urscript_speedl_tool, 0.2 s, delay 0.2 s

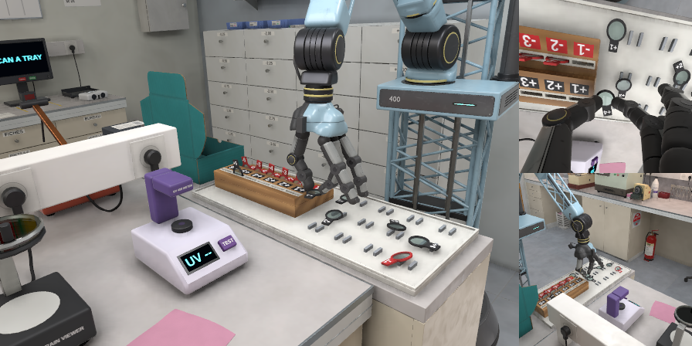R 103 340 832, -4 100 -5, 76 0 -65, 14, tips 0 -17 175, 30 97 175, 0 20 178, -30 108 171. Camera 430, -2 35 94, 100 5 0

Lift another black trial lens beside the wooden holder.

speedl(in_tool([-0.019, -0.055, 0.010, 0.01, 0.09, -0.26]), a=5)
rq_move(255)
set_thumb([0.000, 0.000, 0.000])
set_index([0.000, 0.000, 0.000])
set_middle([0.000, 0.000, 0.000])
set_ring([0.000, 0.000, 0.000])
